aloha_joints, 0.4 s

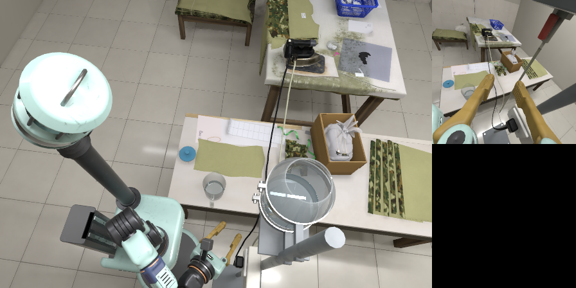R joints 43 -6 118 63 92 66, 312 36 678, 46 78 -42, 86 -51 -1, 38. Torso joints 796. Camera 284 -98 1486, -5 45 -89, 99 13 1
[0.756, -0.112, 2.054, 1.092, 1.610, 1.158, 0.38, 0.796]

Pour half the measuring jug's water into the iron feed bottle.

[0.273, -0.137, 2.117, 1.232, 1.281, 1.225, 0.38, 0.796]
